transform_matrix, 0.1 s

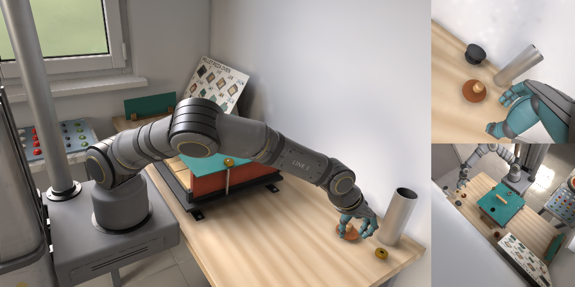R 544 -322 65, -1 1 -100, 94 -35 -1, 42, tips 13 12 104, 18 66 105, 4 67 105. Base. Camera -36 -608 601, 45 75 -48, 87 -50 4
matrix: 0.348 0.938 -0.008 0.544 0.938 -0.347 0.007 -0.322 0.004 -0.010 -1.000 0.065; gripper: 0.042; thumb: 0.013 0.012 0.104; index: 0.018 0.066 0.105; middle: 0.004 0.067 0.105
base: 0.000 0.000 0.000

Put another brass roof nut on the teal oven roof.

matrix: 0.347 0.938 -0.007 0.544 0.938 -0.347 0.005 -0.321 0.002 -0.008 -1.000 0.066
base: 0.006 -0.019 -0.001
